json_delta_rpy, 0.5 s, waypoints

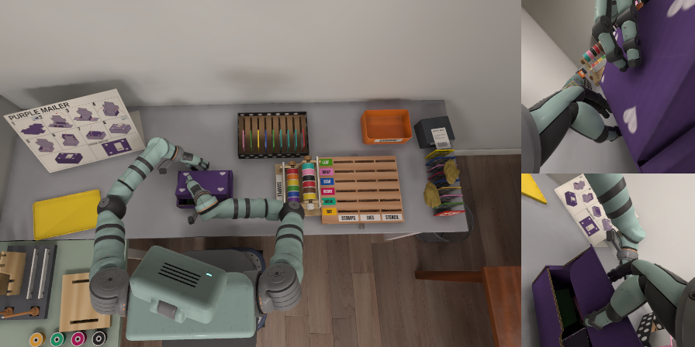R 409 69 915, 17 10 -98, 83 52 20, 77, tips 14 -3 104, 17 86 105, 4 86 105. L 510 60 849, -20 -23 -95, 2 97 -24, 26, tips 13 -20 105, 18 -59 105, 4 -58 105. Base. Camera 102 -189 2206, 27 0 -96, -3 -100 -1

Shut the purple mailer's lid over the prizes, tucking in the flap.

{"right": {"position": {"x": -9.8, "y": 1.4, "z": -19.5}, "rotation": {"roll": 2.1, "pitch": -2.7, "yaw": -0.1}, "grip": 0.94, "thumb": {"thumb_x": -3.4, "thumb_y": 1.9, "thumb_z": 0.0}, "index": {"index_x": 0.7, "index_y": 0.7, "index_z": 0.0}, "middle": {"middle_x": 0.0, "middle_y": 0.2, "middle_z": 0.0}}, "left": {"position": {"x": 0.2, "y": 0.3, "z": -0.2}, "rotation": {"roll": 0.0, "pitch": 0.0, "yaw": 0.7}, "grip": 0.34, "thumb": {"thumb_x": 0.1, "thumb_y": -0.1, "thumb_z": 0.0}, "index": {"index_x": 0.8, "index_y": 0.1, "index_z": -0.2}, "middle": {"middle_x": 0.0, "middle_y": -0.1, "middle_z": 0.1}}, "base": {"forward": -0.5, "left": -0.5, "turn_left": 0.0}}
